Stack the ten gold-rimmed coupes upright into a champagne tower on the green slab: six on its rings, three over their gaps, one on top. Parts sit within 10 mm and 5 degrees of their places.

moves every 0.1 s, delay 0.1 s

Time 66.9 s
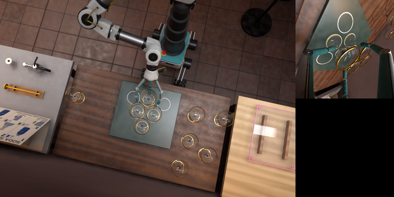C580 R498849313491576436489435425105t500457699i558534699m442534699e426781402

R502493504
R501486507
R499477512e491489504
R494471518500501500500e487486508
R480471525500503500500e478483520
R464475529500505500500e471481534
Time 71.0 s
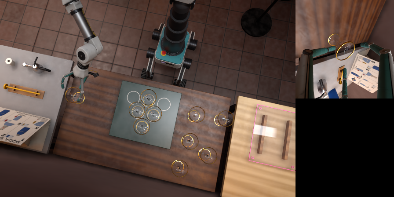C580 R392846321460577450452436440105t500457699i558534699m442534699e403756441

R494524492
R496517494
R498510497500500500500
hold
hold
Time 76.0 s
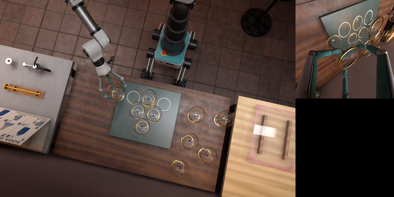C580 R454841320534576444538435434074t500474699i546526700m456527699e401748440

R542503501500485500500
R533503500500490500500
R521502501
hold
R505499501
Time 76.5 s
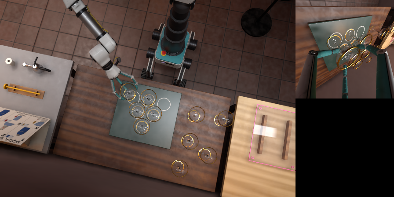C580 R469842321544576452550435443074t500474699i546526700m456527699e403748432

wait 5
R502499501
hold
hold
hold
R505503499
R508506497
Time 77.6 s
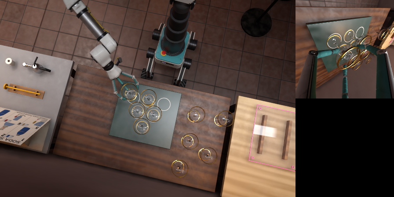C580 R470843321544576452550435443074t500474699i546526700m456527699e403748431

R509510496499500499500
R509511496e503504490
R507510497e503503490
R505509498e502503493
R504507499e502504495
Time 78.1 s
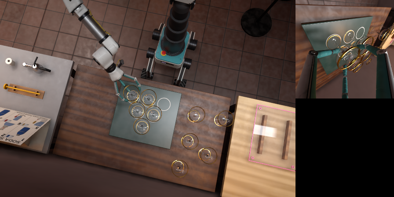C580 R473847319545575451549434444074t500474699i546526700m456527699e404750428

R503506500e501503498
Re501503499
hold
hold
hold
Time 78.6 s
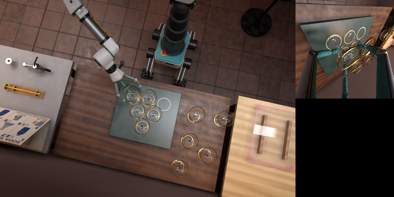C580 R473849318545575451549434444074t500474699i546526700m456527699e404752427

Rt500493501i509505500m491505500
hold
Rt500492501i509505500m491505500
Rt500493500i508505499m492504499
Rt500494500i505503500m494503500
Rt500493500i503502500m496502500
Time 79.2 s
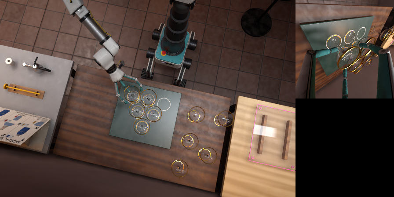C580 R473849318545575451549434444095t500466700i555531699m446532699e404752427

Rt500495500
hold
Rm500499500
Rt500499500
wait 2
R500494503
R499488505
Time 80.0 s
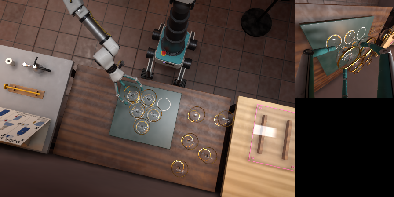C580 R473849318545575451549434444105t500458700i559533699m442533699e404752427

R496480508
R494475511500501500500
R493475513501507500500
R494477514501514501500
R496482514502520501500
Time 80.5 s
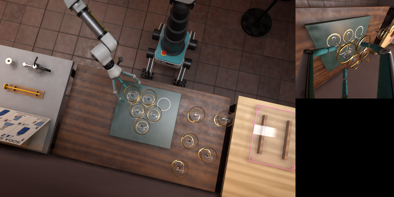C580 R470841322543575450547434442105t500458700i559533699m442533699e403749432

R497483511501523501500
R499484509501524501500
R499484506500524501500
R501484504500524501500
R501484503500524501500
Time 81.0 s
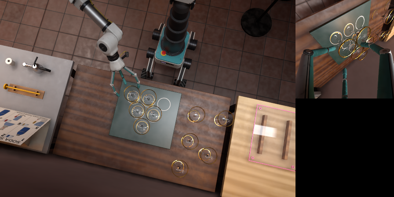C580 R468835325525577441528436428105t500458700i559533699m442533699e402752441

R502484502501524501500e502506492
R501484500501524501500
R501484499501524501500
R501484499501524501500
R499483500501524501500
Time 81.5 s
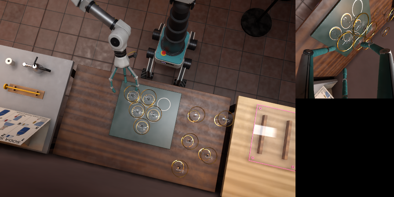C580 R466829325503578437503437422105t500458700i559533699m442533699e403756437

R498482500501524501500
R495482501501520501500
R494484502501515500500
R495489503
hold
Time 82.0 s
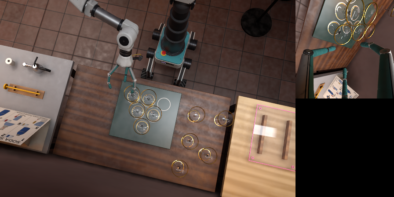C580 R463823325486579440481438423105t500458700i559533699m442533699e405759428

hold
R501498501500501501500
hold
hold
hold
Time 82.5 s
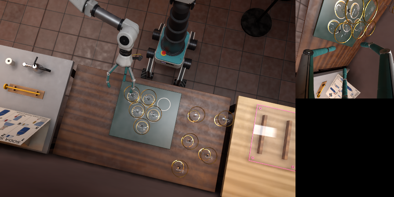C580 R462822326484579441480439424105t500458700i559533699m442533699e405758428

B500502500
B500508500
B500517500
R504498499 B500527500
B500536500
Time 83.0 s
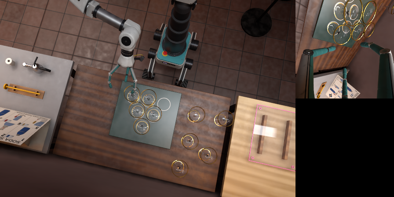C580 R466822325484579441479438424105t500458700i559533699m442533699e409759426

B500544500
B499551500
B499556500
B500560500
B500564501
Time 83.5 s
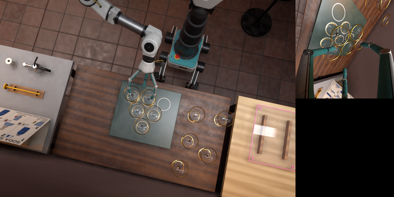C580 R493822317484579441480438424105t500458700i559533699m442533699e434759418

B499567501
B499568500
B500568500
B500567500
B500565500
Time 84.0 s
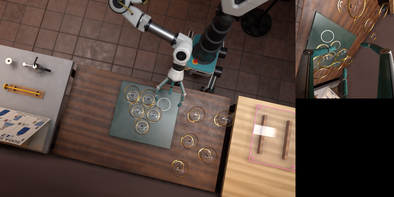C580 R529822306484579441480438424105t500458700i559533699m442533699e468759409

B500561500
B499556501
B499550501
B500543500
B500536500
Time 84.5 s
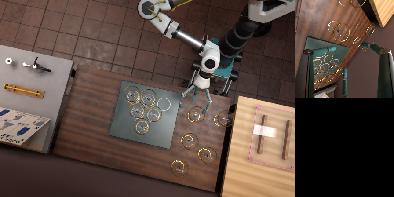C580 R559822298484579441480438424105t500458700i559533699m442533699e499758401

B500528500
B500519500
B500509500
hold
hold
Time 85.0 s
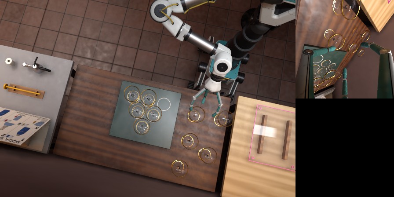C580 R570822294484579441480439424105t500458700i559533699m442533699e512758398

hold
hold
hold
R504499500
R503503502
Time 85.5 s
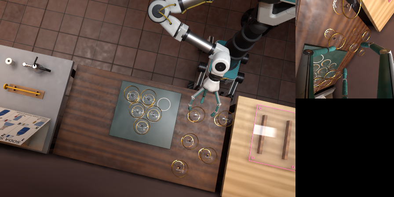C580 R568822295484579441480439424105t500458700i559533699m442533699e512758397

R502509504
R501517506
R501523508500501500500
R502528509
R502530508
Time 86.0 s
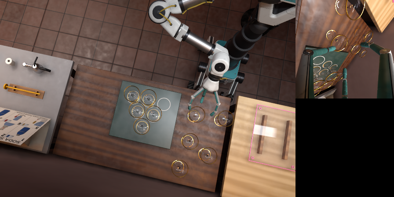C580 R569828296484579441479439424105t500458700i559533699m442533699e512760398

R502527505
R501521502
R501512500
hold
hold
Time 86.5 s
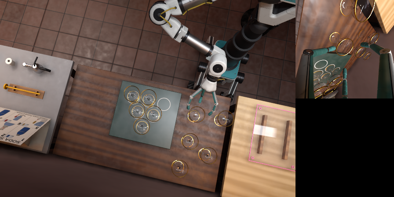C580 R569837298484579441479439424105t500458700i559533699m442533699e513765399

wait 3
R501499501
hold
hold
R501506497
R502513493500501500500e502504495
R502524488e505509491
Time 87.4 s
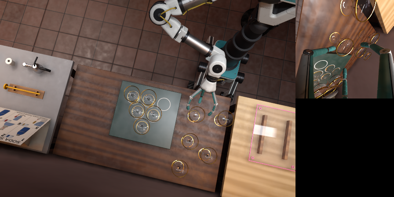C580 R569839297484579441479439424105t500458700i559533699m442533699e513765399

R501531485e507512490
R500534485e507513491
R499531487
R499525489
R499518493
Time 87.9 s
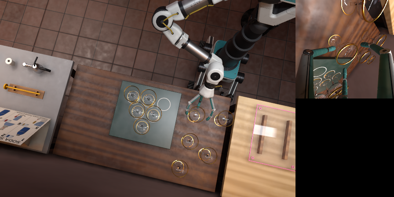C580 R568851291483579441478439424105t500458700i559533699m442533699e517770394

R500511496
hold
hold
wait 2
Rt500507500i491495501m509495501
hold
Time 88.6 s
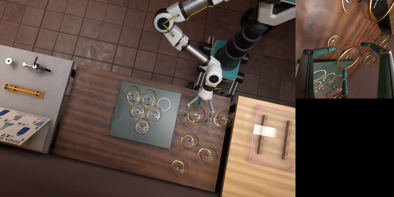C580 R568855290483579441479439424105t500458700i559533699m442533699e518773393

Rt500507500i491495500m509495500
Rt500507500i491495500m509495500
Rt500506500i492496500m508495500
Rt500506500i493496500m507496500
Rt500504500i492496500m506496500
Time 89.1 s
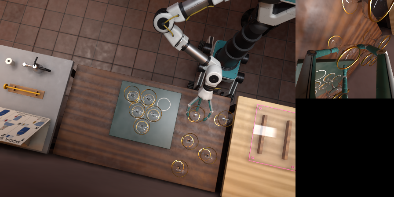C580 R568855290483579441479439424078t500469700i546526700m455526700e518773393

Ri491496500m509496500
Rt500503500i490496500
Rt500504499m510497499
Rt500506499
Rt500506499i490497500
hold
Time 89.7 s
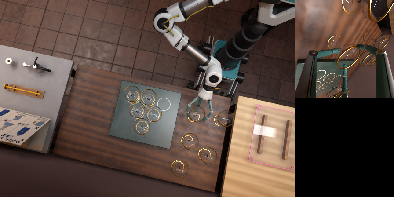C580 R568855290483579441479439424073t500473700i544525700m456525700e518773393

hold
R501491500
R500484501
R496473504499504500500
R491466508499508501500
R485463513500514500500e493485506
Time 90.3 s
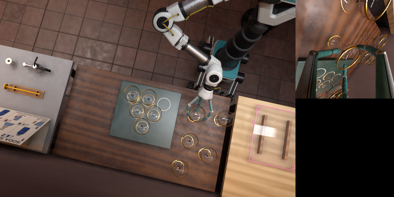C580 R567851290483579441478439424073t500473700i544526701m456525700e517771394

R478466517500519500500e493486507
R474472519500523500500e495489505
R473478519500525501500
R472484518500525501500
R471488516501525501500
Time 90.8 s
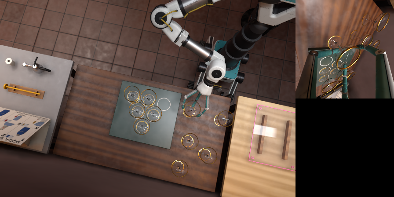C580 R557839296469579447459438433073t500473700i544526701m456525700e515767396

R470492515500525500500
R469496514500525500500
R467500513500525500500
R465503512500525501500e500499499
R463507511500524501500
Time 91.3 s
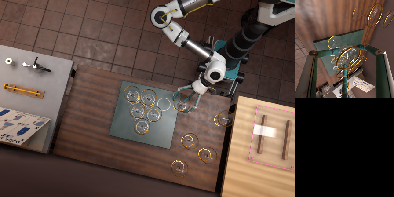C580 R543837303453579461438439450073t500473700i544526701m456525700e515767396

R463510510500522500500
R468511508500517500500
R476510506500511500500
R486506504
R494503502
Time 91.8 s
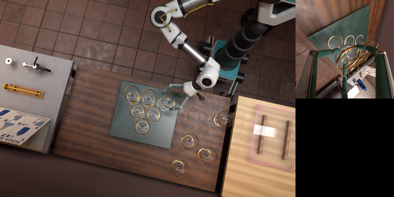C580 R529841307444579476427439469073t500473700i544526701m456525700e515768396

hold
hold
hold
R498502500
R495506499
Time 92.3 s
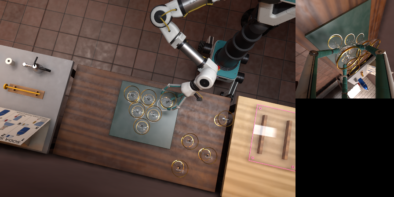C580 R527842308444579477427439470073t500473700i544526701m456525700e515768397

R493509498
R493510498
R495510498
R497509499
R499507500
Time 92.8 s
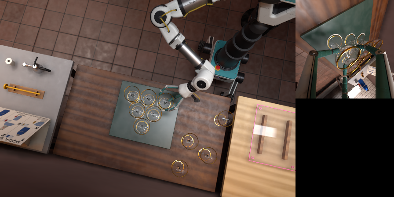C580 R524847307443579477427439470073t500473700i544526701m456525700e515769397

R500505500
hold
R501500501
hold
hold
Rt500493501i509505500m491505500
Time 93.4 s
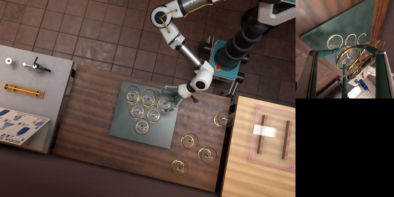C580 R523849307444579477427439470073t500474700i544526701m456525700e516770397

Rt500492501
Rt500492501i509505500m491505500
Rt500494499i509505499m491505499
Rt500495499i507504499m493504500
Rt500495499i504502499
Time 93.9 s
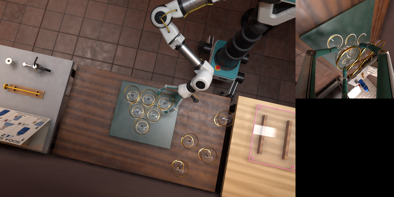C580 R523849307443579477427439470097t500464700i556532701m445532699e516770397

Rt500495500
hold
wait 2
R504493502
R508485502
R515475500500499501500e498492496
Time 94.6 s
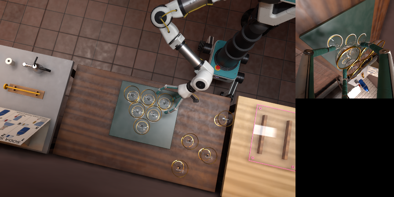C580 R523849307443579477427439470105t500458700i558533700m441534700e515770397

R523467496500497501500e499491491
R534465486500492501500e502493484
R542466474500486501500e505496477
R546473463499481501500e508498473
R546482457499478502500
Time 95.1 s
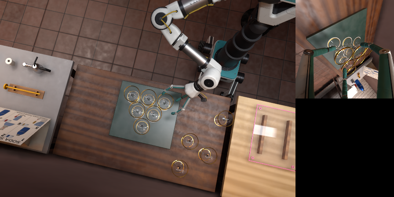C580 R533837303445579472430438465105t500458700i558533700m441534700e516767392

R543490454499476502500
R539496453499475502500
R536500454499475501500
R534503455498474501500e507499485
R533504455498474501500e506498486
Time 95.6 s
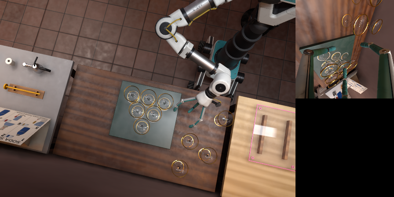C580 R550833284455577455446436445105t500458700i558533700m441534700e521769381

R532504455498474501500e506498486
R533505454498474501500e507498485
R534505453498474500500
R536504450497475500500
R538504449498476500500
